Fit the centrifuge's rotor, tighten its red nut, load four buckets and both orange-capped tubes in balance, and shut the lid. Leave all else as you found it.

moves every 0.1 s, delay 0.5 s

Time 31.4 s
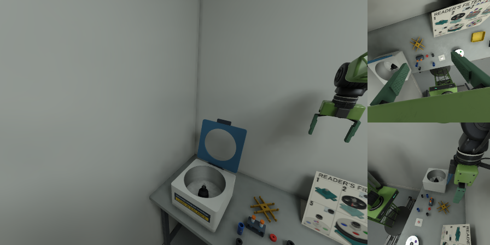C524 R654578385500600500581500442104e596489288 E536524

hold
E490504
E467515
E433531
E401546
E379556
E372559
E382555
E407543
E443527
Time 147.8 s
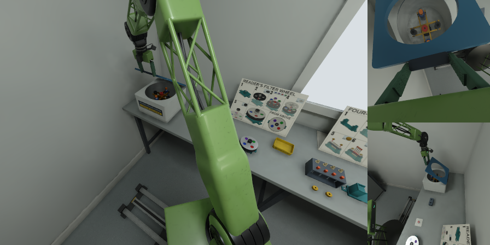C546 R442616465505599509585500448090e489504367 E488546

R496532492498500501500
R497528494498500501500
R498525496498500501500
R499520497498500501500
R499519498
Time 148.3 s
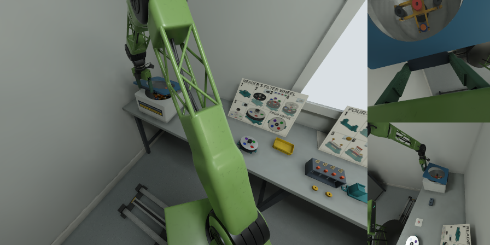C546 R436639455502600504585500448090e483509370 E488546

R499517498498500501500
R500515499
R500514499
R500508499
hold
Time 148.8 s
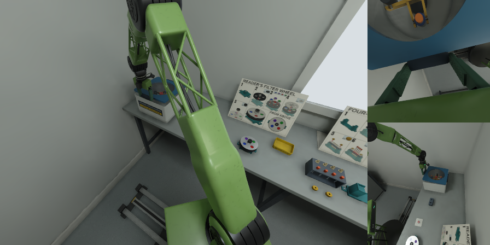C546 R434652453501600502586500448090e480515375 E488546

hold
R500501500499500500514
hold
hold
hold
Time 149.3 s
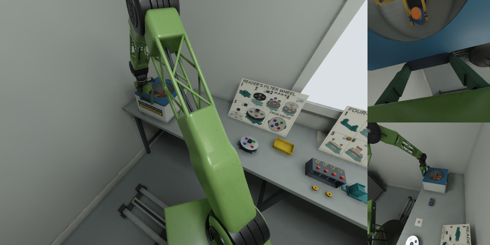C546 R434659452500600501586500448090e478518378 E488546

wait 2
R500493500
R500484500
R502473497
R504467494
R506462491
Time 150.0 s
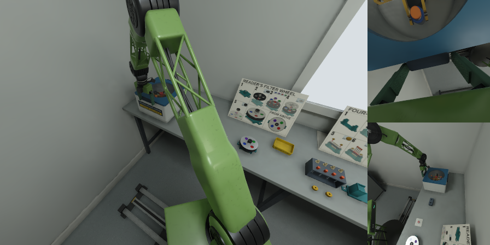C546 R434659452500600500586500448104e478519378 E488546

R507459488
R507463488
R505471491
R503483495
R501492498
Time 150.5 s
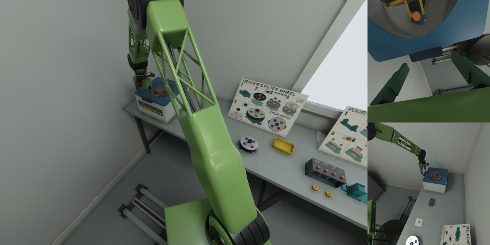C546 R435647451500600500586500448104e481513373 E488546

hold
hold
hold
hold
hold
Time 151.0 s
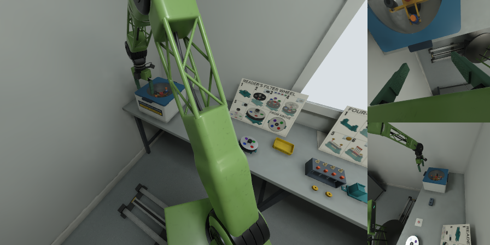C546 R438631446500600500586500448104e486503364 E488546

hold
hold
hold
hold
hold
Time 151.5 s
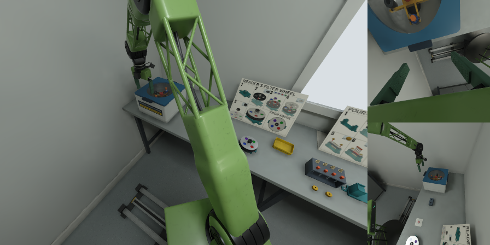C546 R438631446500600500586500448104e487503364 E488546

hold
hold
hold
hold
hold
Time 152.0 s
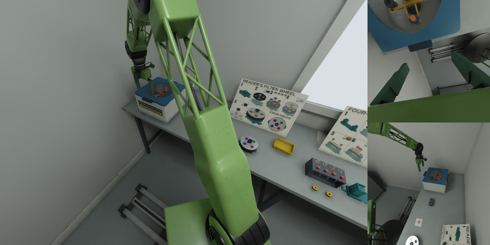C546 R438631446500600500586500448104e487503364 E488546

done
